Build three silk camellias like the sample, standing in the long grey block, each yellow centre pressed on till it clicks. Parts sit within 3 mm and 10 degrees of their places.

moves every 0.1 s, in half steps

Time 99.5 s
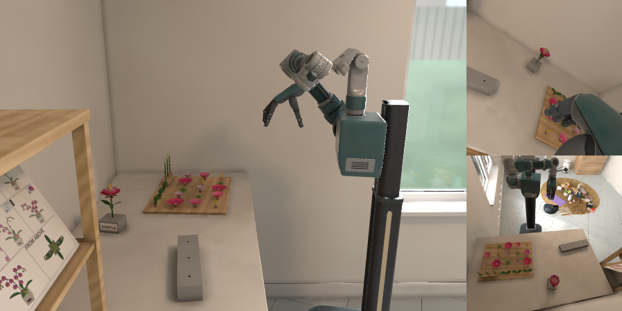C516 R542576605500600500401500516096t515488623i521606624m504606625r487607622l472604602e562533684

R502500500
B501500503
B502499510
B504499520
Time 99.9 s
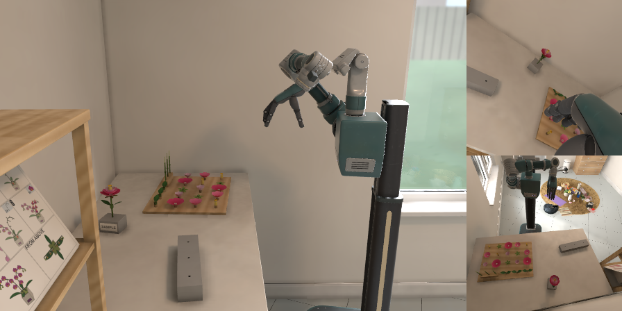C516 R543576604500600500401500514096t515488623i521606624m504606625r487607622l472604602e561533684

B507499531
B509498540
B511497549
B513497557
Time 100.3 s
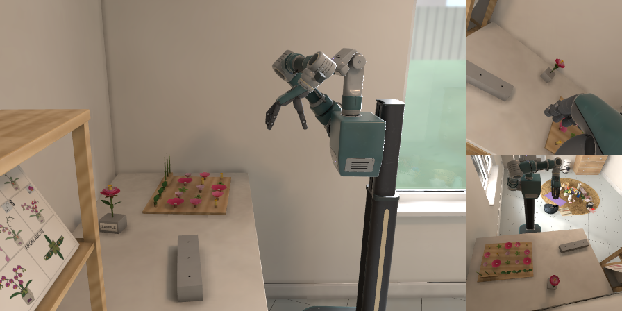C516 R545576594500600500400500501096t515488623i521606624m504606625r487607622l472604602e554533677

B515498564
B516498569
B516497573
B517497577
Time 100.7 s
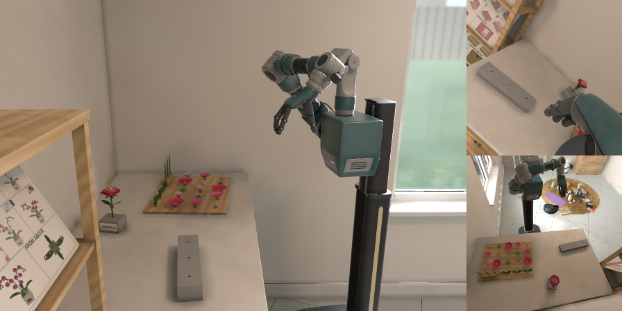C516 R552576580500600500402500480096t515488623i521606624m504606625r487607622l472604602e543533663

B518497579
B518497580
B518497579
B517497577
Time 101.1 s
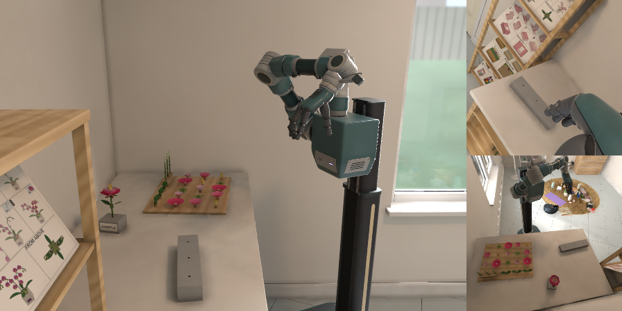C516 R563576566500600500410500457096t515488623i521606624m504606625r487607622l472604602e534533645

B517497574
B516497570
B514497564
B512497556
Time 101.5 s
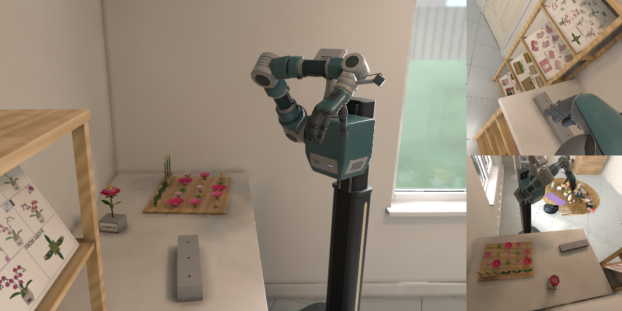C516 R575576556500600500420500440096t515488623i521606624m504606625r487607622l472604602e531533627

B511498549
B509498541
B507498531
B505499521
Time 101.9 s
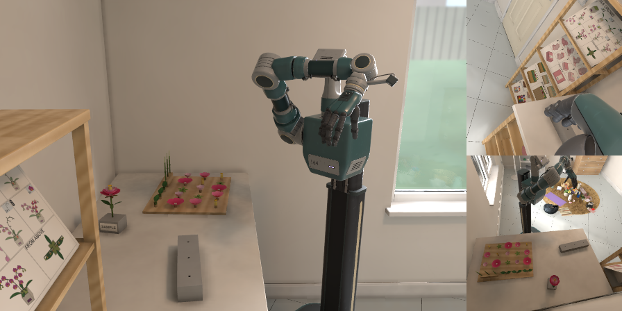C516 R582576552500600500428500431096t515488623i521606624m504606625r487607622l472604602e530533616

B503500511
hold
hold
hold
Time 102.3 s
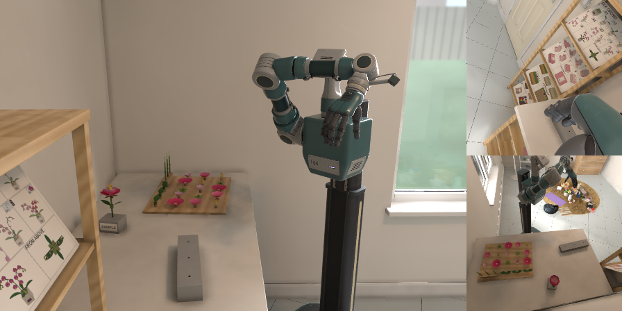C516 R583576552500600500429500430096t515488623i521606624m504606625r487607622l472604602e530533614

E492501
E470504
E437508
E404513
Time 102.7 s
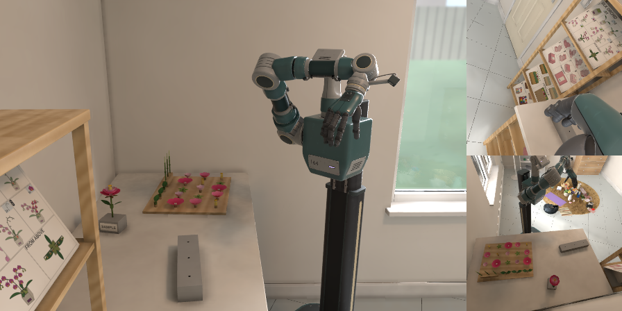C516 R583576552500600500429500430096t515488623i521606624m504606625r487607622l472604602e530533614

E381516
E372517
E380516
E402513
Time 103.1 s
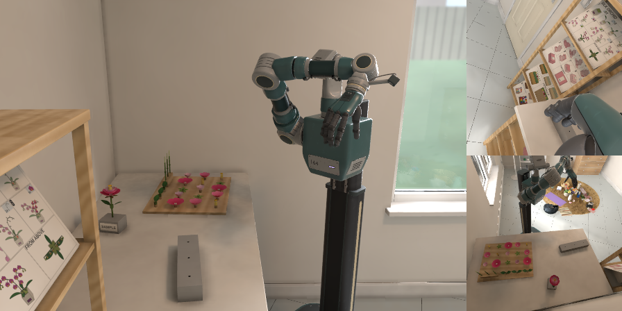C516 R583576552500600500429500430096t515488623i521606624m504606625r487607622l472604602e530533614

E437509
hold
hold
hold
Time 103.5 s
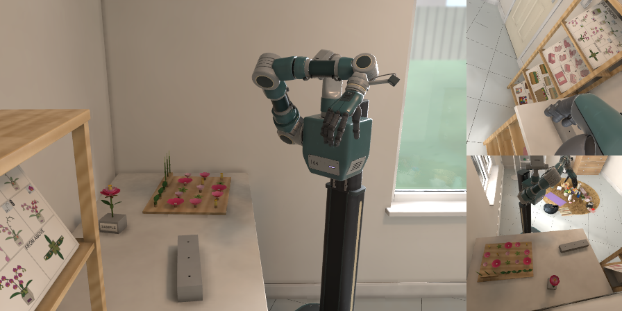C516 R583576552500600500429500430096t515488623i521606624m504606625r487607622l472604602e530533614

hold
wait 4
R500500500500502496500
R498500500499504490500
R496500498497506484500
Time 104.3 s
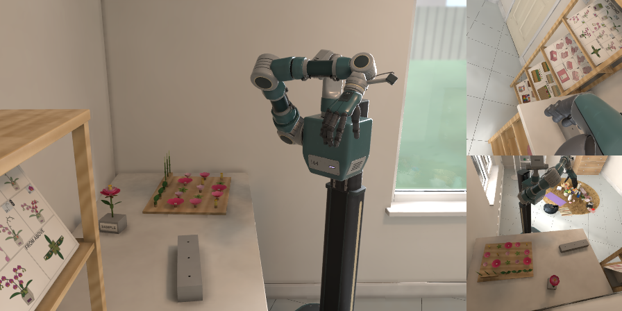C516 R583576551505600499427503431096t515488623i521606624m504606625r487607622l472604602e529534614

R494500497498506478500
R490502497499510472500e461516509
R486500495497514466500e455518512
R484498495498516460500e447524513
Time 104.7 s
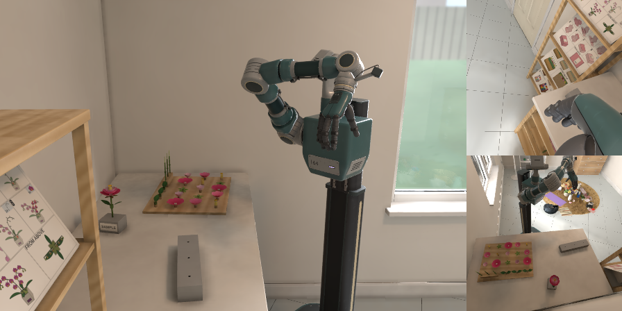C516 R581576550528596496424519438096t515488623i521606624m504606625r487607622l472604602e521537616

R483498492498518454500e440532515
R477498490499522450500e436538518
R473496490499526444500e432546522
R467492491502532438500e427552528
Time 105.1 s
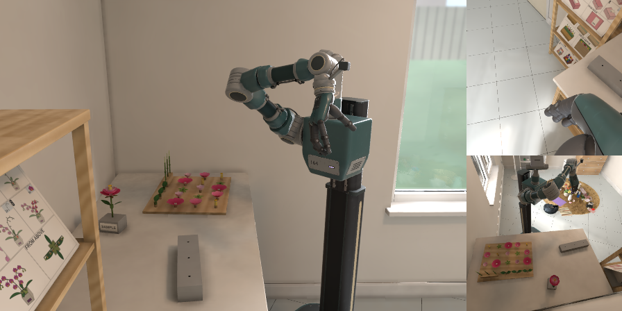C516 R576575547562577487428549451096t515488623i521606624m504606625r487607622l472604602e507545620

R459492490504536434500e427560534
R449492487506538430500e426568540
R439492486509542426500e428574546
R429492488511546421500e431580554
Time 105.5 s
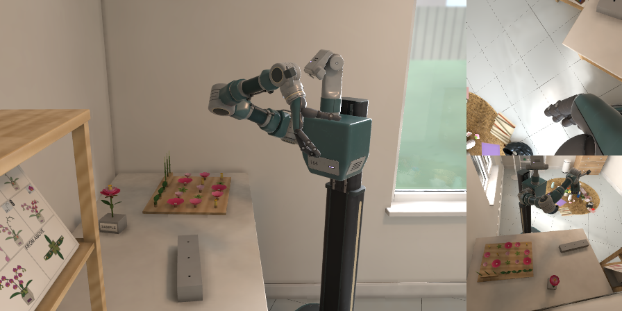C516 R564571543587537467454585473096t515488623i521606624m504606625r487607622l472604602e491559628

R417496490516550417500e434586564
R400500491518554415500
R388508494520556413500
R374518499524556410500
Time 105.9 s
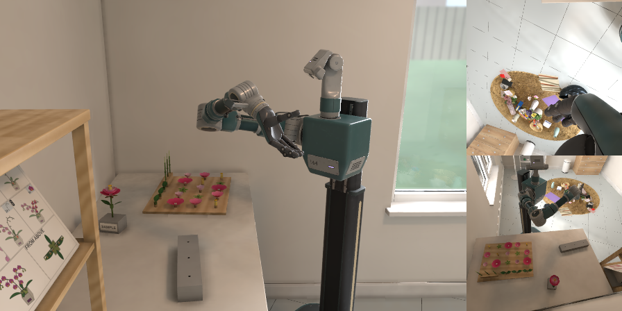C516 R540570540574488433511599495096t515488623i521606624m504606625r487607622l472604602e478578644

R361530507527558406500
R348544516527562404500
R339556530527564404500
R333568545525564402500
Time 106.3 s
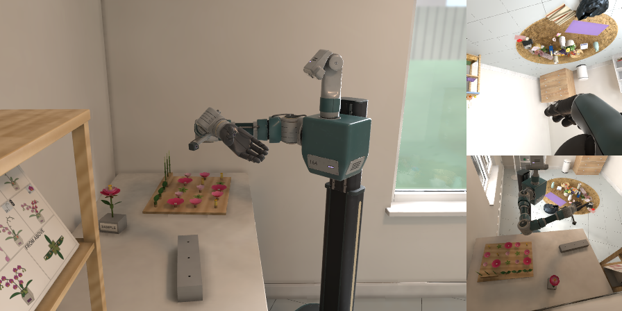C516 R503580544517470406573567492096t515488623i521606624m504606625r487607622l472604602e474596667

R328576559521566401500
R327570571512570407500
R337548576501572422500
R355516571489570445500
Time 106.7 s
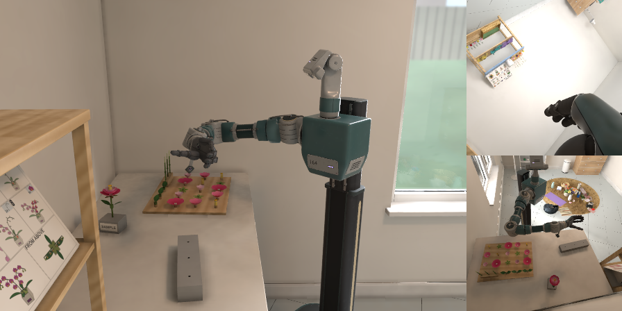C516 R463594560452486413586513450096t515488623i521606624m504606625r487607622l472604602e479604692

R376486561483568466500
R393466555481564484500e511484531
R405454554484562497500e506484519
R412452558490562501500e503488508
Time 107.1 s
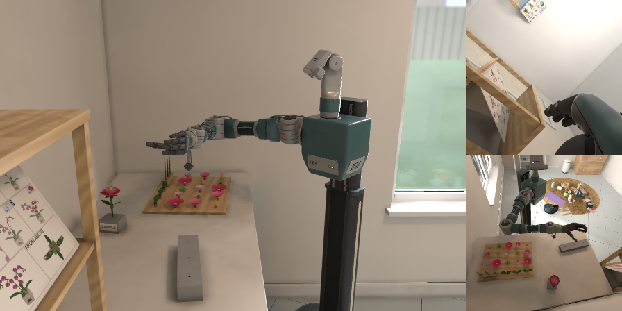C516 R437587574416484448553495416096t515488623i521606624m504606625r487607622l472604602e481601700

R420450565494562501500
R425454572496562498500
R427464580499562490500
R423478591500562478500e498494498
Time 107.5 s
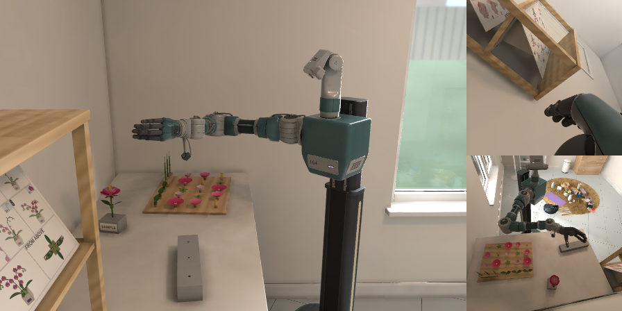C516 R419580593401490492509491401096t515488623i521606624m504606625r487607622l472604602e482598701

R420492605497562466500e497498492
R424506610490558451500e497498494
R436520605481550440500e497502492
R452530592474542437500e495506488
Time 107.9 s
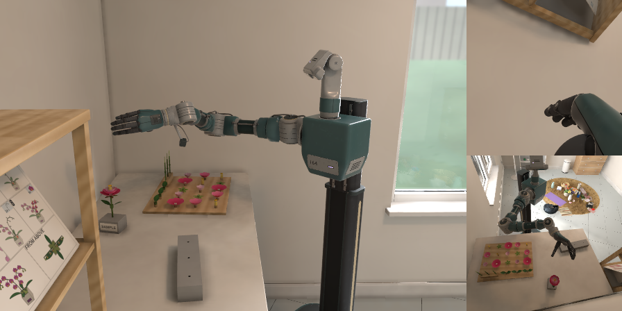C516 R402585619410531530465487407096t515488623i521606624m504606625r487607622l472604602e481597700

R467538577470534437500e495510488
R480540564466526437500e495512488
R495540554465522439500e499514494
R506538543467518441500e499510494
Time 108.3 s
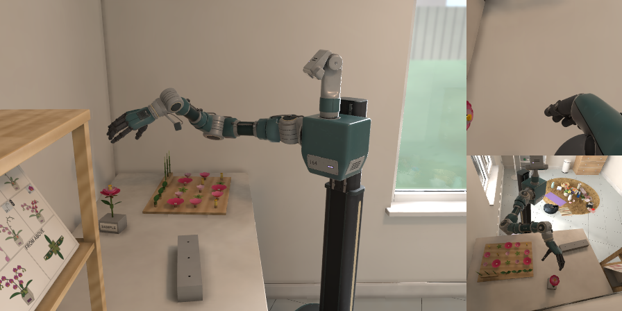C516 R400597633442575531441488420096t515488623i521606624m504606625r487607622l472604602e481600699

R515534533467514445500e499514494
R520528526468510449500e499514494
R524522520470506453500e499514494
R527514516472502457500
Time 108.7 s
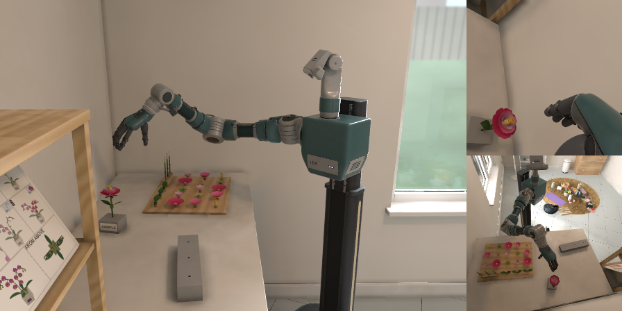C516 R405604637477597513433494426096t515488623i521606624m504606625r487607622l472604602e481603698

R527510512476500460500
R527506510477500466500e498508496
R525502508479498470500e500512496
R521500508482498474500e500508496
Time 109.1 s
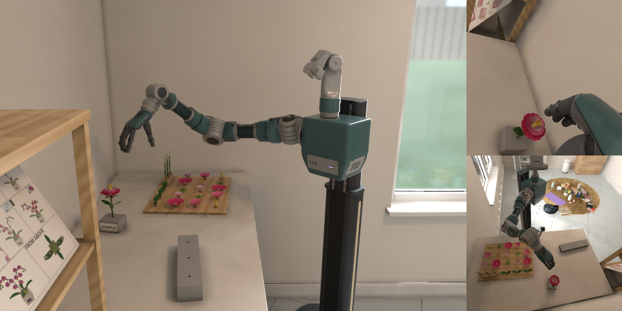C516 R411606639502600496433499426096t515488623i521606624m504606625r487607622l472604602e481604698

R520498506484498478500e500508496
R518498504487498483500
R514496503491498489500
R510496503495498493500
